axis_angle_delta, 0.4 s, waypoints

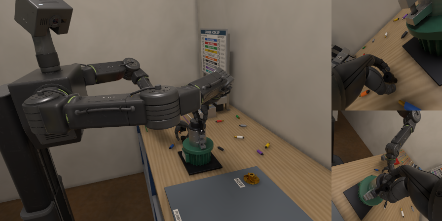R 562 -57 228, 0 0 -100, -30 95 0, 20, tips 13 24 104, 20 54 105, 5 57 105, -8 35 47, -18 35 42. L 542 166 38, 0 -2 -100, -99 -11 0, 38, tips 12 -14 104, 20 -65 106, 6 -65 106, -9 -34 55, -18 -33 50. Base. Camera 285 -818 604, 17 91 -37, 97 -22 -9

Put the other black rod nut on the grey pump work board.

right position: -2.1 -1.7 1.9; rotation: -0.02 0.01 -1.00 5.9; gripper: 0.5; thumb: 0.1 1.5 -0.4; index: -0.1 -0.5 -0.1; middle: 0.0 -0.8 -0.3; ring: 0.0 0.0 0.0; little: 0.0 -0.1 0.1
left position: 0.0 0.1 0.0; rotation: 0.32 0.25 0.91 0.4; gripper: 3.8; thumb: 0.0 0.0 0.0; index: 0.0 -0.1 0.0; middle: 0.0 0.0 0.0; ring: 0.0 0.0 -0.1; little: -0.1 0.0 -0.1
base: 0.0 0.0 0.0
